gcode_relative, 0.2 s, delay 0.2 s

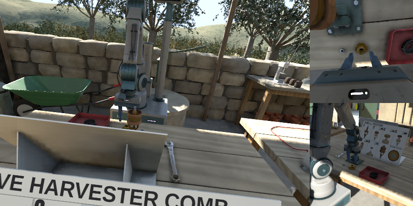R 365 25 61, 0 0 -100, 5 -100 0, 50. Base. Camera 1022 183 442, -92 -5 -39, -10 99 10

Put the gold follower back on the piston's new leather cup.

G91 G1 X0.0 Y0.1 Z-1.2
